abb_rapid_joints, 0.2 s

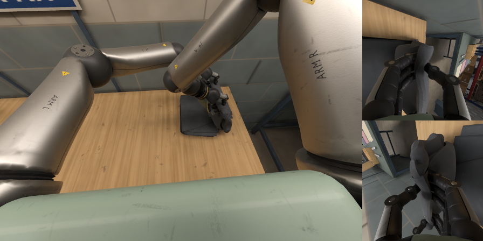R joints 126 -7 -143 109 -76 21 92, 491 -233 166, 11 -72 -69, 6 70 -72, 8, tips 0 -11 143, 23 11 145, 0 14 147, -23 13 146. L joints 94 -1 -108 62 -29 18 -102, 651 -236 159, 15 -70 -70, -5 -71 70, 6, tips 0 10 143, 23 -10 146, 0 -14 146, -23 -9 145. Torso joints 706. Base. Head -5 57. Camera 126 -6 619, 54 -5 -84, -9 -100 0
T_ROB_R: MoveAbsJ [126.1,-7.5,-143.0,108.9,-76.4,20.6,92.2], vmax, fine, tool0;
T_ROB_R: g_MoveTo 7.8;
T_ROB_R: Set_thumb [0.0,-11.2,143.3];
T_ROB_R: Set_index [23.0,11.0,145.5];
T_ROB_R: Set_middle [0.0,14.4,146.5];
T_ROB_R: Set_ring [-23.0,12.9,146.1];
T_ROB_L: MoveAbsJ [94.2,-1.0,-107.9,62.3,-28.7,17.8,-102.2], vmax, fine, tool0;
T_ROB_L: g_MoveTo 5.9;
T_ROB_L: Set_thumb [0.0,9.9,142.9];
T_ROB_L: Set_index [23.0,-10.3,145.7];
T_ROB_L: Set_middle [0.0,-13.7,146.2];
T_ROB_L: Set_ring [-23.0,-9.5,145.2];
Set_torso [705.6];
Set_base [0.0,0.0,0.0];
Set_head [-5.0,57.0];

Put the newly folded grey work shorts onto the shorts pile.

T_ROB_R: MoveAbsJ [123.4,-9.9,-142.9,105.9,-75.0,21.1,93.7], vmax, fine, tool0;
T_ROB_R: g_MoveTo 0.0;
T_ROB_R: Set_thumb [0.0,3.1,136.4];
T_ROB_R: Set_index [23.0,3.9,142.8];
T_ROB_R: Set_middle [0.0,4.9,143.0];
T_ROB_R: Set_ring [-23.0,3.3,142.2];
T_ROB_L: MoveAbsJ [93.3,0.7,-109.4,63.2,-28.6,18.1,-103.6], vmax, fine, tool0;
T_ROB_L: g_MoveTo 0.0;
T_ROB_L: Set_thumb [0.0,-3.9,136.2];
T_ROB_L: Set_index [23.0,-2.7,142.6];
T_ROB_L: Set_middle [0.0,-3.5,142.5];
T_ROB_L: Set_ring [-23.0,-4.2,142.7];
Set_head [-4.9,56.9];
